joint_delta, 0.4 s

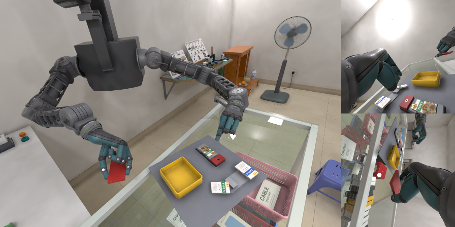R joints 68 9 -66 76 53 -45 -53, 668 137 94, 76 10 -64, -13 99 0, 28, tips 15 17 124, 16 75 125, 6 45 62, -10 43 56. L joints -5 66 10 90 143 -36 -62, 580 464 108, 56 -53 -64, -67 17 -72, 0, tips 21 -44 80, 17 -48 125, 6 -44 74, -10 -40 66. Torso joints 338. Base. Camera 984 317 475, -85 -1 -53, 5 99 -10

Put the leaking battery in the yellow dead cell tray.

R500500500500500500500485t501516498i501483497m500500500r500499500 L500500500500500500500554t495550544i498448501m500500500r500500500 B500500500
